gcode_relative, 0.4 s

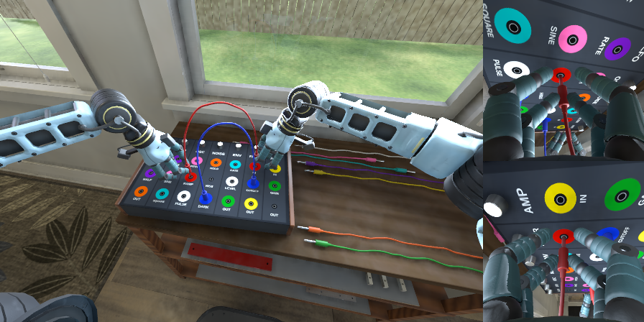R 531 22 106, 2 37 -93, -100 1 -2, 23, tips 19 -20 131, 19 19 131, -19 12 131, -19 -13 131. L 448 248 112, 20 -28 -94, 95 30 11, 23, tips 19 20 131, 19 -20 131, -19 -12 133, -19 12 134. Base. Camera 131 15 536, 66 12 -75, 18 -98 0

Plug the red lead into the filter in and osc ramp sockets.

T1 G91 G1 X-0.1 Y0.6 Z-13.9 A0.0 B0.0 C0.0 S23.5
T2 G91 G1 X-0.1 Y0.0 Z-14.2
